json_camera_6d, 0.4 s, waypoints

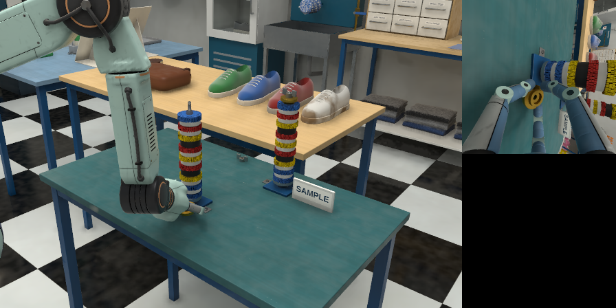R -120 117 1119, 17 16 97, 74 -67 -2, 30, tips 0 -16 150, 10 6 147, -37 19 147. Base. Camera 612, 2 -91 -41
{"arm": {"position": [-0.120, 0.117, 1.119], "rotation": [-0.647, -0.725, 0.236, 0.743, -0.669, -0.022], "gripper": 0.030, "thumb": [0.000, -0.016, 0.150], "index": [0.010, 0.006, 0.147], "middle": [-0.037, 0.019, 0.147]}, "base": [0.000, 0.000, 0.000]}

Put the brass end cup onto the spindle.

{"arm": {"position": [-0.089, 0.110, 1.101], "rotation": [-0.449, -0.861, 0.238, 0.881, -0.471, -0.044], "gripper": 0.015, "thumb": [0.000, -0.009, 0.147], "index": [0.009, 0.006, 0.147], "middle": [-0.023, 0.008, 0.143]}, "base": [0.000, 0.000, 0.000]}
